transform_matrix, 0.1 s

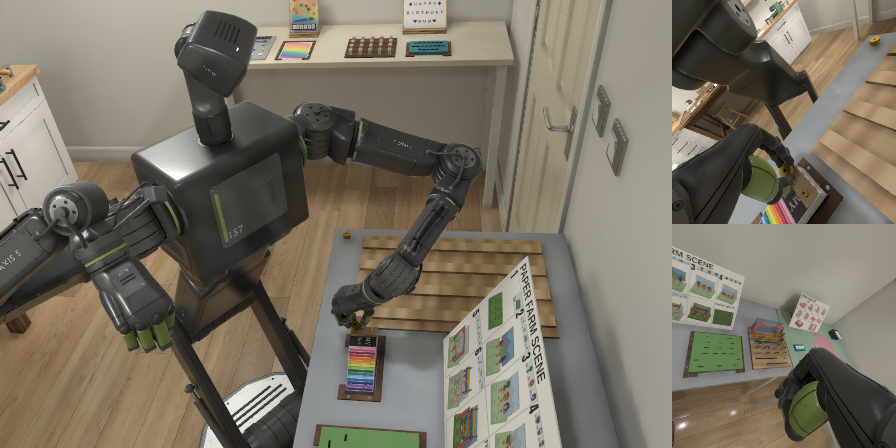R 303 -308 420, 0 0 -100, 100 0 0, 0, tips 21 44 80, 18 46 124, 6 44 74, -10 40 66, -22 38 60. L 251 109 72, 1 1 -100, 94 34 1, 11, tips 15 -32 124, 23 -57 125, 6 -61 125, -11 -43 56, -22 -42 51. Base. Camera 914 -488 1069, -59 51 -63, 69 72 -7
right matrix: 0.000 1.000 -0.002 0.303 1.000 0.000 -0.001 -0.308 -0.001 -0.002 -1.000 0.420; gripper: 0.000; thumb: 0.021 0.044 0.080; index: 0.018 0.046 0.124; middle: 0.006 0.044 0.074; ring: -0.010 0.040 0.066; little: -0.022 0.038 0.060
left matrix: -0.339 0.941 0.006 0.251 0.941 0.339 0.005 0.109 0.003 0.008 -1.000 0.072; gripper: 0.011; thumb: 0.015 -0.032 0.124; index: 0.023 -0.057 0.125; middle: 0.006 -0.061 0.125; ring: -0.011 -0.043 0.056; little: -0.022 -0.042 0.051
base: 0.000 0.000 0.000

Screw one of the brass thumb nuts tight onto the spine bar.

right matrix: 0.000 1.000 -0.001 0.302 1.000 0.000 0.001 -0.308 0.001 -0.001 -1.000 0.420; index: 0.017 0.048 0.124; ring: -0.010 0.040 0.067
left matrix: 0.151 0.988 0.007 0.252 0.988 -0.151 0.002 0.107 0.003 0.006 -1.000 0.072; gripper: 0.000; thumb: 0.015 -0.047 0.119; index: 0.022 -0.052 0.123; middle: 0.006 -0.051 0.121; little: -0.021 -0.041 0.051
